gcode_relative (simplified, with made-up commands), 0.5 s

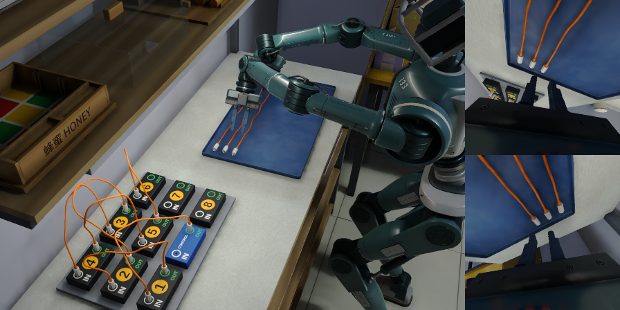R 635 -217 901, 9 -59 -80, 98 -9 17, 24. L 583 178 901, -7 55 -83, -96 -27 -10, 24. Base. Camera 2 1318 1882, 35 -67 -65, -89 -47 0

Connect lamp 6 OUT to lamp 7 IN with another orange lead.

T1 G91 G1 X-4.7 Y-10.7 Z-10.5 A-11.7 B9.6 C9.2 S23.6
T2 G91 G1 X-5.1 Y24.3 Z-11.2 A12.0 B8.0 C-5.0 S23.6
